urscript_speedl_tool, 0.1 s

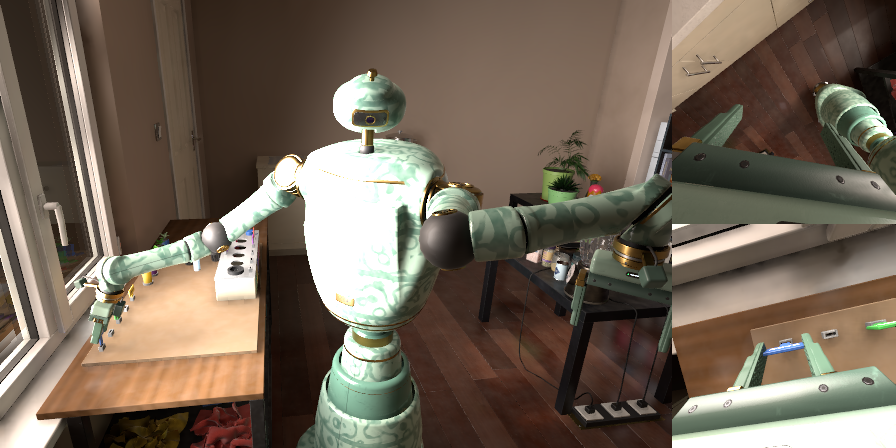R -669 704 1023, -35 94 -5, -15 0 99, 49. L 460 380 578, 0 100 0, -80 0 60, 110. Base. Camera 772, 0 33 94, 100 -1 0

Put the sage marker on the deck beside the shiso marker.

speedl(in_tool([-0.084, 0.120, -0.109, 0.00, 0.00, 0.00]), a=5) # right
rq_move(153) # right
speedl(in_tool([0.000, 0.000, 0.000, 0.00, 0.00, 0.00]), a=5) # left
rq_move(0) # left
set_base([0.000, 0.000, 0.00])
